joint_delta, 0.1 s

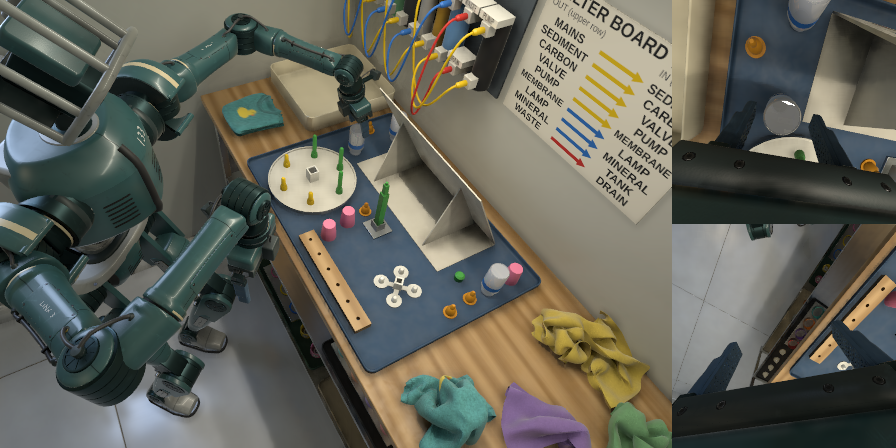R joints 105 30 -85 104 -74 98 -104, 408 -82 1095, 0 0 -100, 0 100 0, 110. L joints 90 79 -94 88 78 -78 -125, 467 539 959, 18 18 -97, 70 -72 0, 65. Torso joints 403. Base. Camera 640 -503 1877, -12 59 -80, 96 27 6

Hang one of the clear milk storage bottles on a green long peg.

L473497491496495534508500 B500500500
